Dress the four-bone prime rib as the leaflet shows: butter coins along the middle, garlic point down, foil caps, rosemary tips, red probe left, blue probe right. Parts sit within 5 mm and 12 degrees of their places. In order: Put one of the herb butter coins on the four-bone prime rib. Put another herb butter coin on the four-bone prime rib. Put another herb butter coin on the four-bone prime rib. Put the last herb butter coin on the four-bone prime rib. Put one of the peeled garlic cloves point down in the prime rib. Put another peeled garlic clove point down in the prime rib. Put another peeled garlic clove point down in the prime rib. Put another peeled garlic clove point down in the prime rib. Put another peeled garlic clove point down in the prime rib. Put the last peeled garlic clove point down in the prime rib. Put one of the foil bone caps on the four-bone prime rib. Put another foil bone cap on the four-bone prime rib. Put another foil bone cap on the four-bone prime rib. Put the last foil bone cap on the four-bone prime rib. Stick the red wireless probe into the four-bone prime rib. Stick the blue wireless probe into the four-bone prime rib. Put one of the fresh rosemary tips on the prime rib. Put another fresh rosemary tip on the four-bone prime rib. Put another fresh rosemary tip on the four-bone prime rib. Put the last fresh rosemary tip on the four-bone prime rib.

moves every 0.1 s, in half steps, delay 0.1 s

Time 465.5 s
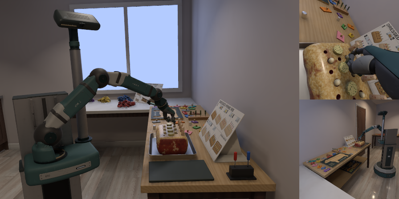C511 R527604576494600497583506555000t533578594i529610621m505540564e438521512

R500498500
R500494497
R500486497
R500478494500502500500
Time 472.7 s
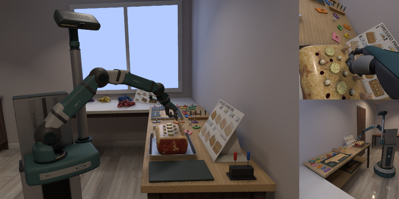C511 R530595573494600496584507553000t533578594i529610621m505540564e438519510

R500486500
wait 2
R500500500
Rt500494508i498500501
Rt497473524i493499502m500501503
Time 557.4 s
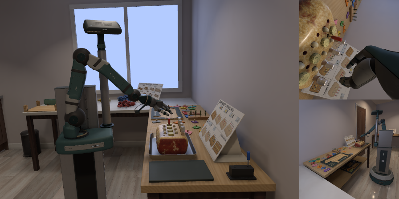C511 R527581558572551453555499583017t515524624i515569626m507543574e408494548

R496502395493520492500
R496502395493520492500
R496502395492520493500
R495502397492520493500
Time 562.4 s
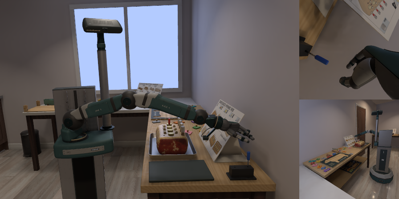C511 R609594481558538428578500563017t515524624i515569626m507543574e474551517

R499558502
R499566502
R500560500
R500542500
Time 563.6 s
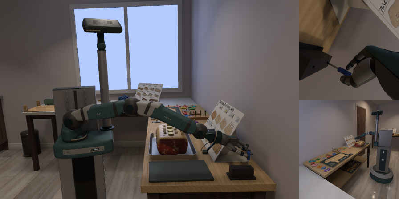C511 R609611481558538428578500563009t515530624i515563626m507543574e476558516

Rt500504500i500494500
Rt500504500i501494500
Rt500504500i501494500
Rt500502499i500496498
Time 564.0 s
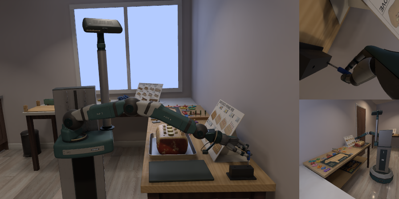C511 R609611481558538428578500563003t515533625i516558626m507544574e476558516

Rt501506498i501493497m500500498
Rt501508497i502492496m500500497
Rt501509498i501492498
Rm500500497
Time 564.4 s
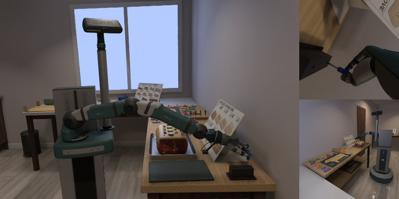C511 R609611481558538428578500563002t515533624i516557625m507544572e476558516

Rm500500497
Rm500500497
R500498500
R500490500m500500497
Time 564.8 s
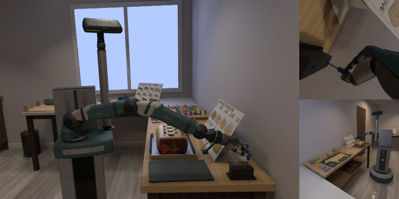C511 R609611481558538428578500563002t515533625i516557626m507544569e476558516

R500476500
R499460502
R499448502m500500497
R500432500
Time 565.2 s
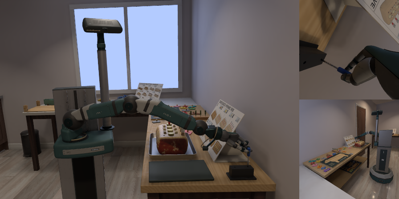C511 R609604481558538428578500563002t515533625i516557626m507544566e475554517

R500416500
R498404499m500501498
R498398499
R498394499
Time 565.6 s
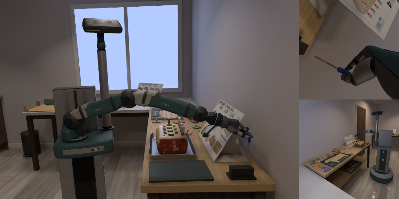C511 R609584481558537428578500563003t515533625i516557626m507545563e472546517

R495394502500500500500
R481400510
R463410521500498500500
R439432535500498500500
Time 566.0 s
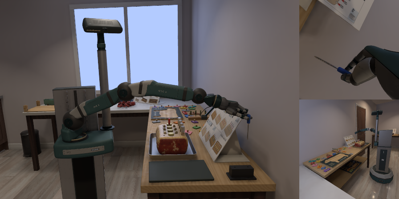C511 R605563483559537428577500564003t515533625i516557626m507545563e467535519

R420458545500496500500
R411480549500496500500
R410494551501496503500
R410500551501496503500
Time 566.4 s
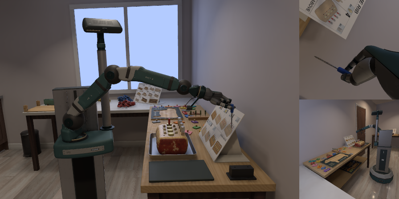C511 R587557494562537430575500566003t515533625i516557626m507545563e450513524

R407502552502494501500
R407502552500494500500
R409502553499494502500
R411502553501492503500
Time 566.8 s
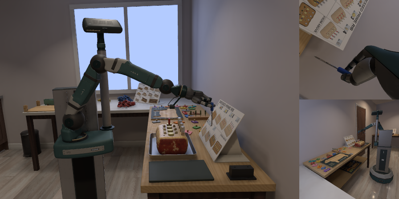C511 R568557505565537433572500570003t515533625i516557626m507545563e433502529

R412500556502492501500
R414500560502492501500
R418502565501490503500
R423502569499488502500
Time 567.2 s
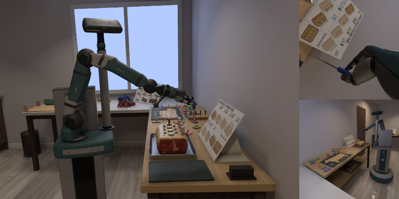C511 R549557518569537438567500574003t515533625i516557626m507545563e416495532

R425500573500486500500
R433500579502484501500
R443502587501482503500
R455506594499480502500
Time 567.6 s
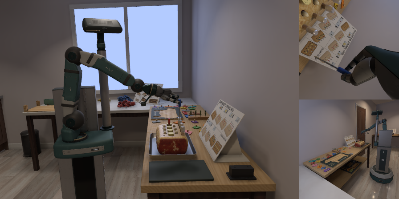C511 R535557535576537446558500581003t515533625i516557626m507545563e401493534

R465514597500478500500
R473536590502480501500
R478560577502484501500
R486584554500488500500
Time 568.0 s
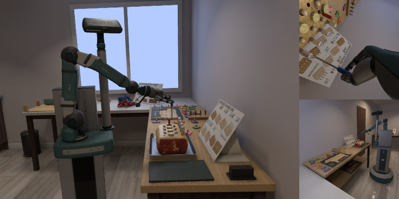C511 R528564553582537457546500589003t515533625i516557626m507545563e401493535

R492596530
R497580514
R498556508500498500500
R498528503
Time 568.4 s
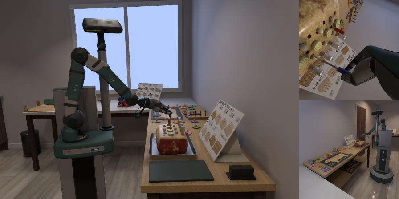C511 R527581557584537460544500590003t515533625i516557626m507545563e412494538

R499510502
hold
hold
hold
R504500500
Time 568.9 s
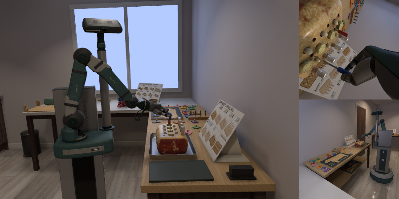C511 R527582557584537460543500590003t515533625i516557626m507545563e413495538

R507504499
R505508498
R501510498
R500510500
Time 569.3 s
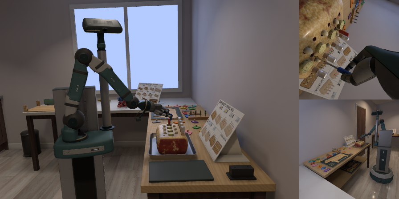C511 R528584557584537459544500590003t515533625i516557626m507545563e415495538

R500510500
R500510500
R498510499
hold
